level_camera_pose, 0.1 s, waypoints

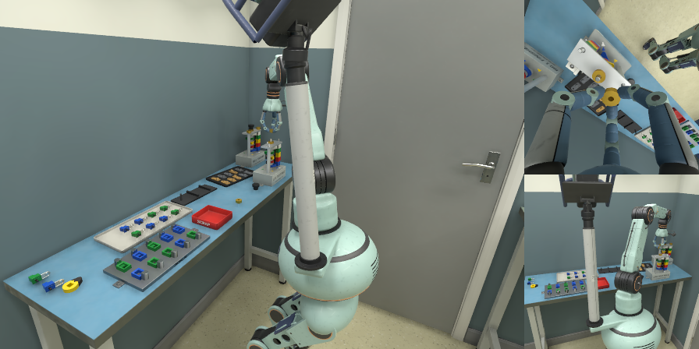R 55 323 1444, 0 100 1, -26 1 -97, 21, tips 0 -19 145, 16 9 145, -15 9 145. Base. Camera 597, 1 36 93, 100 -3 0
R514581611500600501474501403021t500500500i500500500m500500500 B500500500

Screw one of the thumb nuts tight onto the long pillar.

R512581604500600500475500403006t500513494i484489490m516490491 B500499500
